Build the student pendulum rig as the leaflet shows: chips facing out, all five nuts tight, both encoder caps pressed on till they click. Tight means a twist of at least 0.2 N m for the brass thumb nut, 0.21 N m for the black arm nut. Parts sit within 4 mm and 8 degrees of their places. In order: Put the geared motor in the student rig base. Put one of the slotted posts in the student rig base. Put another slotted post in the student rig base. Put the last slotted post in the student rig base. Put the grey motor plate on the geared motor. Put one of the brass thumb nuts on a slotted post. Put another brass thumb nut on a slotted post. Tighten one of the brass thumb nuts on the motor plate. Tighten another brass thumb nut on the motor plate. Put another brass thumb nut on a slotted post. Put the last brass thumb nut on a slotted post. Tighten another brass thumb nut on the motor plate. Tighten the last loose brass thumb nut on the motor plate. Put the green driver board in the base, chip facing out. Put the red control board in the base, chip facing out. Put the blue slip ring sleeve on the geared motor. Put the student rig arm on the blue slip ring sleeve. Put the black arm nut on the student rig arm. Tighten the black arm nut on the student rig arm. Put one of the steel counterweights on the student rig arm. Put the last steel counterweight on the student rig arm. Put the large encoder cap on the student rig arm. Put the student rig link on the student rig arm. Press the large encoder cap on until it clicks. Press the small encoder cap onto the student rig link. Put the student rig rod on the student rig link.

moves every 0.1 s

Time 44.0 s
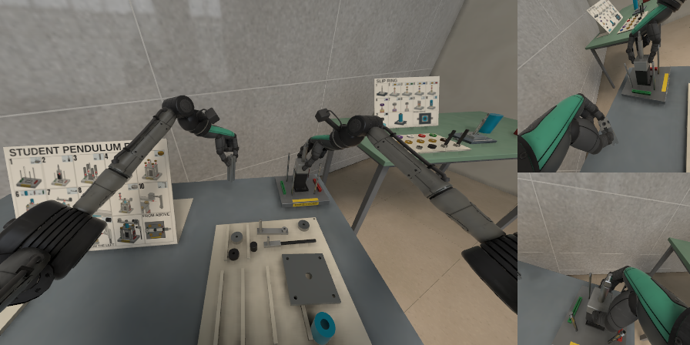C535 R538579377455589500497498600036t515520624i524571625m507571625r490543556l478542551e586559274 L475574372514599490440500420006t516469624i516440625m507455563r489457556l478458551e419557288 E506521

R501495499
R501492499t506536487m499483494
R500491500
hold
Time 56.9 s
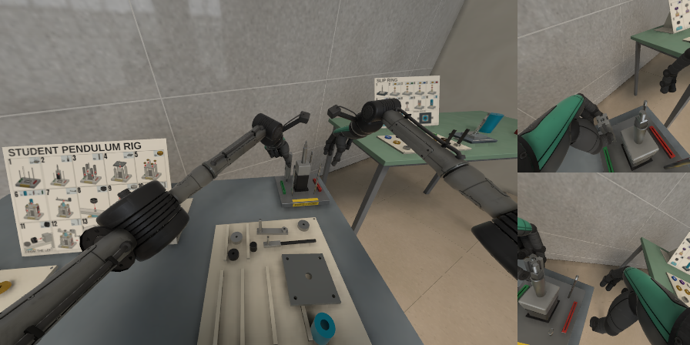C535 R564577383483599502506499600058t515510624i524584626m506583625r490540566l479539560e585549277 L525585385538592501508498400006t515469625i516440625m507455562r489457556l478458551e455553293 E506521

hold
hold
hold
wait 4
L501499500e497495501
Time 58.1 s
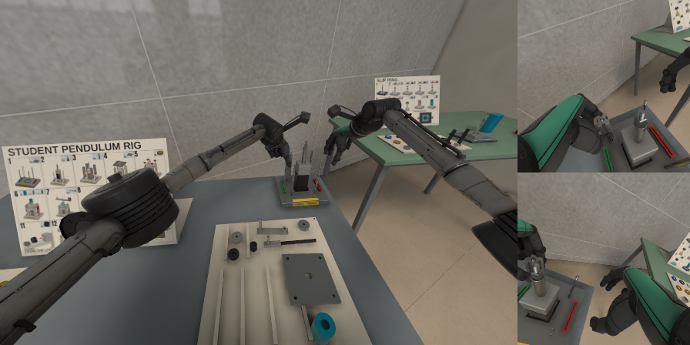C535 R564577383483599502506499600058t515510624i524584626m506583625r490540566l479539560e586549277 L525585385538593502508499400007t515469625i516440625m507455562r489457556l478458551e452547295 E506521

Le496481502
Le497481502
Le499481501
Le501481500
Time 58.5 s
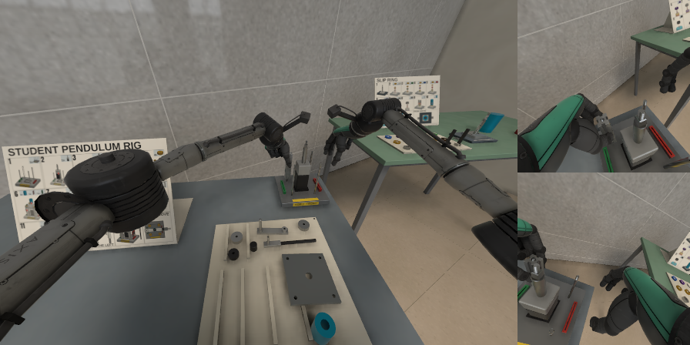C535 R564577383483599502506499600058t515510624i524584626m506583625r490540566l479539560e586549277 L525585385538593502508499400006t515469625i516440625m507455562r489457556l478458551e451539296 E506521

Le502481500
L502499499e503482499
Le503485498
hold
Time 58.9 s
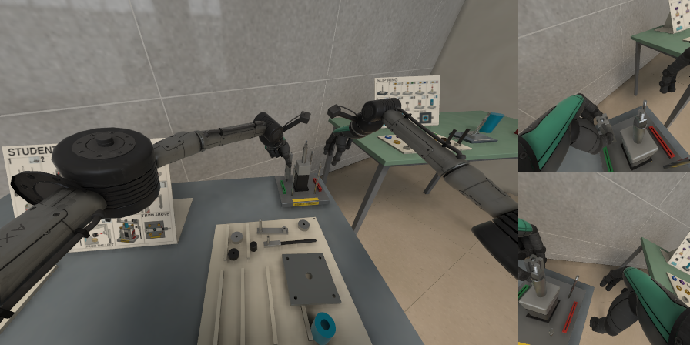C535 R564577383483599502506499600058t515510624i524584626m506583625r490540566l479539560e586549277 L525585385538593502508499400006t515469625i516440625m507455562r489457556l478458551e452531295 E506521

L501499499
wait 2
Lt503487497i502512496
Lt501496499i501504499
Lt500501500i500499500
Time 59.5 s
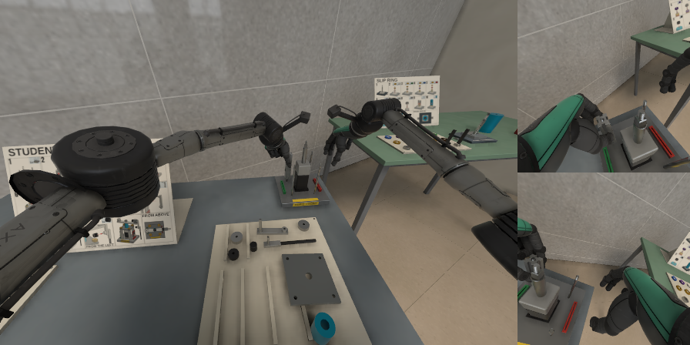C535 R564577383483599502506499600058t515510624i524584626m506583625r490540566l479539560e586549277 L525585385538593502508499400008t515470625i516439626m507455562r489457556l478458551e452531295 E506521

Lt500501500i500499500
Lt500502500i499499500
L500500500t500502500i499498500
Lt501505500i500494500m500500502r500501501l500501501
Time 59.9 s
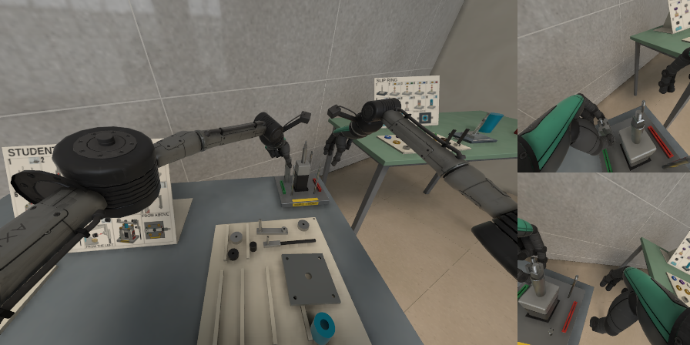C535 R564577383483599502506499600058t515510624i524584626m506583625r490540566l479539560e585549277 L525585385538593502508499400011t515472625i515436626m507455563r489457556l478458551e452531295 E506521

Lt500506500i500492500r501503503
Lm500501507r500502506l500501504
Lt500502500m500500506l502502505
Lm500500506r500500503l501501506
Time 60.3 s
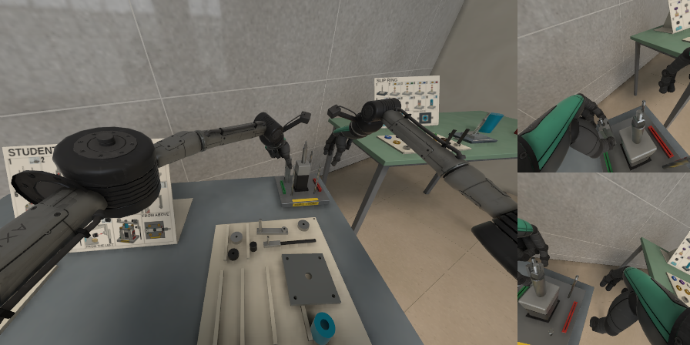C535 R564577383483599502506499600058t515510624i524584626m506583625r490540566l479539560e585549277 L525585385538593502508499400020t515478625i515429626m507456569r490460562l478461555e452531295 E506521

Lm500500502r500500502l501500503
R499497499 Lm500500502r500500502l500500503
R497487498 Lm500500502r500500502
R495474497 L500497500r500500502
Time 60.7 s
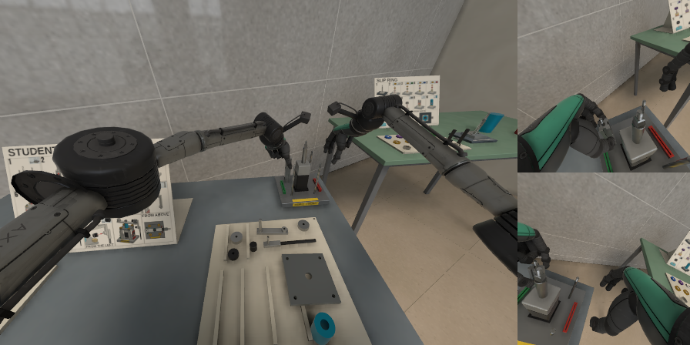C535 R563574383483599502506499600058t515510624i524584626m506583625r490540566l479539560e585549277 L525585385538593501508498400020t515478625i515429626m507456572r490460564l478461559e452531295 E506521

R491461495500501500500e500481502 L500486499m499500502r500500502
R488453494 L500474499t500501500i500499500
R485449492500501501500 L498461498
R480451489500501502500 L495455496m500500501
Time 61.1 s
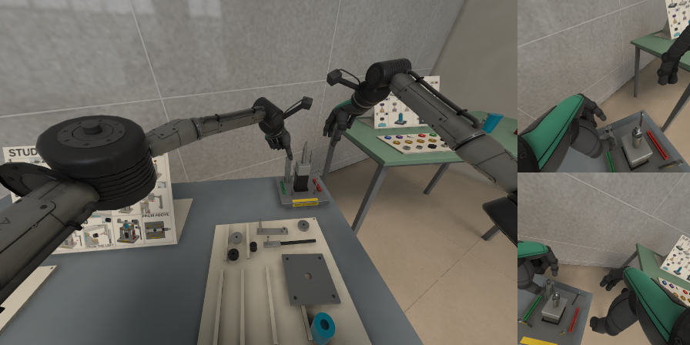C535 R557555380482598502508499600058t515510624i524584626m506583625r490540566l479539560e584540278 L525573385538593502508499400021t515478625i515428626m506456574r490460566l478461559e451527295 E506521

R472457485500502502500 L486454491500502499500e478475497
R464465482500502502500 L476458485500503499500
R456477478500502503500 L465469477500504500500
R452486476501502503500 L458481472500505500500
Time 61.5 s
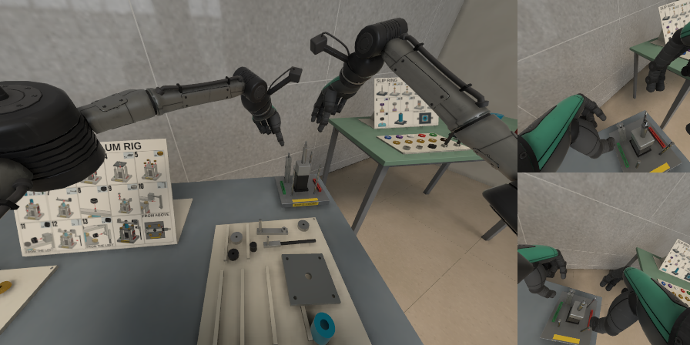C535 R541542372478598504511499599058t515510624i524584626m506583625r490540566l479539560e582536279 L514558377538592501503500400021t515478625i515428626m506456574r490460566l478461559e437517293 E506521

R452495475500503503500e497504501 L455491470500505499500
R452498475500503504500 L454495470499505499500e443495481
R452500475500503504500 L454498470499506499500
R451501474500502504500 L454499469499506500500
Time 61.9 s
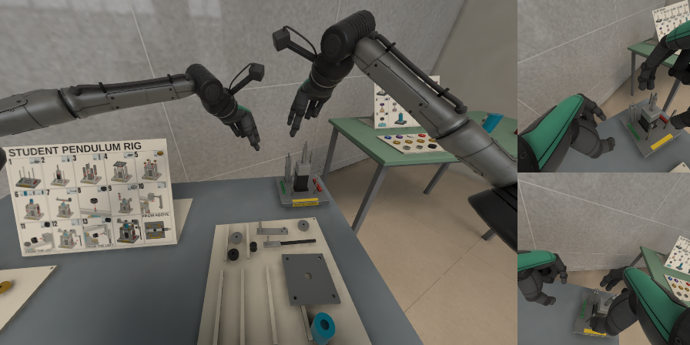C535 R520541362473596506516498599058t515510624i524584626m506583625r490540566l479539560e580539280 L494556365540592498496500400021t515478625i515428626m506456574r490460566l478461559e412515285 E506521

R450501474500502504500 L454501469499505500500
R451500475500503503500 L454500469499505499500
R452500475500503503500 L454500469499506499500e460509466
R451500475500503504500 L454500469499506500500
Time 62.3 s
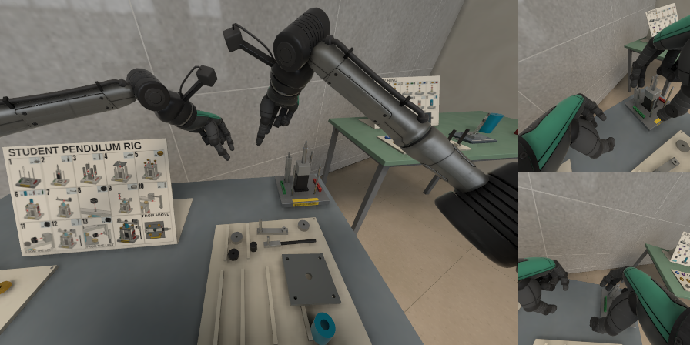C535 R499541351469595508520499598058t515510624i524584626m506583625r490540566l479539560e572540283 L475555352540591495489500401021t515478625i515428626m506456574r490460566l478461559e393519272 E506521

R451501475500503504500e479493505 L454501470499506500500
R451501475500502503500e480487504 L454501470499505500500
R452503475501502503500e477491503 L454501470499505500500
R453505475501503504500e472498503 L454501469499506499500
